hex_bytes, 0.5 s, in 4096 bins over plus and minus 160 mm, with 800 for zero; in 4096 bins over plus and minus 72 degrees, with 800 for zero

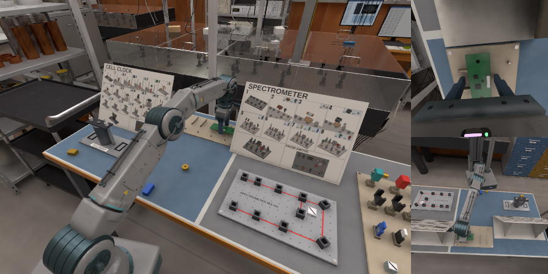R 82 567 787, 0 100 0, -44 0 -90, 66. Base. Camera 595, -1 62 78, 100 1 0

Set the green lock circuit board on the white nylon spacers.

7EE80F7407FB805800994800800800
